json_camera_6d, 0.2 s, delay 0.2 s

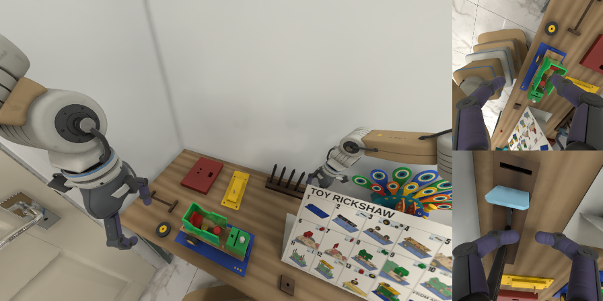R 366 184 671, -17 72 68, -21 64 -74, 20, tips 0 -19 130, 0 17 130. L -182 144 318, 1 75 66, -4 -66 75, 65, tips 0 42 146, 0 -40 147. Base. Head -7 41. Camera 1413, 0 -75 -66
{"right": {"position": [0.366, 0.184, 0.671], "rotation": [0.963, 0.268, -0.036, -0.207, 0.644, -0.737], "gripper": 0.020, "thumb": [0.000, -0.019, 0.130], "index": [0.000, 0.017, 0.130]}, "left": {"position": [-0.182, 0.144, 0.318], "rotation": [-0.999, 0.033, -0.026, -0.041, -0.662, 0.748], "gripper": 0.065, "thumb": [0.000, 0.042, 0.146], "index": [0.000, -0.040, 0.147]}, "base": [0.000, 0.000, 0.000], "head": [-0.125, 0.715]}

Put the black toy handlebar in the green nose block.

{"right": {"position": [0.369, 0.185, 0.684], "rotation": [0.962, 0.271, -0.039, -0.211, 0.643, -0.737], "gripper": 0.020, "thumb": [0.000, -0.020, 0.130], "index": [0.000, 0.018, 0.131]}, "left": {"position": [-0.182, 0.144, 0.318], "rotation": [-0.999, 0.033, -0.026, -0.041, -0.663, 0.748], "gripper": 0.066, "thumb": [0.000, 0.042, 0.146], "index": [0.000, -0.041, 0.147]}, "base": [0.000, 0.000, 0.000], "head": [-0.127, 0.716]}
